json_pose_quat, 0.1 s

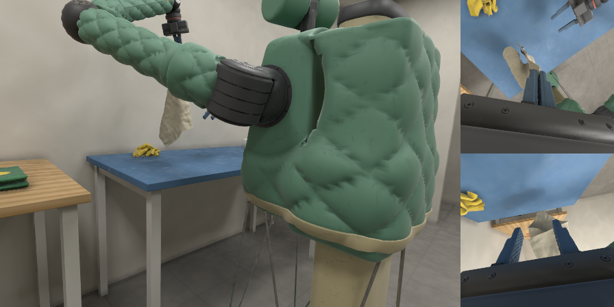R 752 -223 1033, -8 76 -65, -99 -11 0, 50. L 737 -26 1333, 0 -26 -97, -70 -69 19, 2. Base. Camera -346 670 1040, 71 -69 -14, -69 -72 4
{"right": {"position": [0.752, -0.223, 1.033], "rotation": [0.279, -0.675, 0.608, 0.313], "gripper": 0.050}, "left": {"position": [0.737, -0.026, 1.333], "rotation": [0.122, 0.917, -0.377, 0.050], "gripper": 0.002}, "base": [0.000, 0.000, 0.000]}

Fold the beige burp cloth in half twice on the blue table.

{"right": {"position": [0.770, -0.200, 1.039], "rotation": [0.249, -0.717, 0.563, 0.329], "gripper": 0.047}, "left": {"position": [0.737, -0.025, 1.333]}}
